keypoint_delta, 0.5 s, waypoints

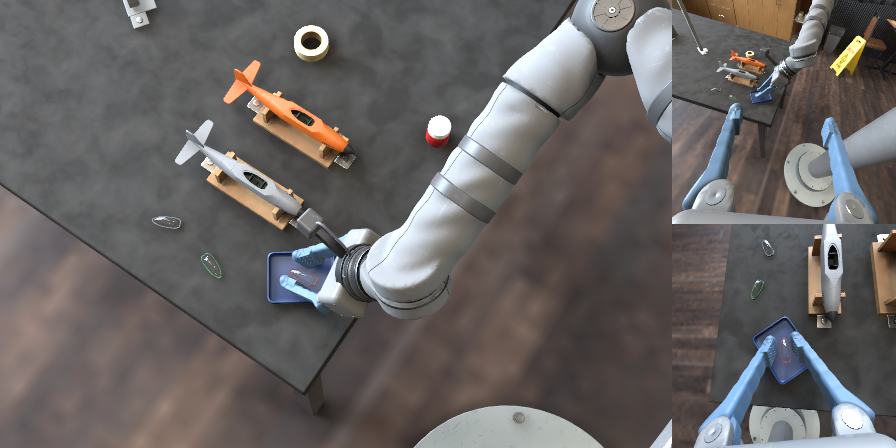R -55 1145 308, -52 83 23, 42 1 91, 22. L -79 912 19, 35 50 79, 91 0 -41, 124. Camera 1168, -1 95 31, 100 1 0

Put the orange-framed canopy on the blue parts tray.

R509464496500500499500500499
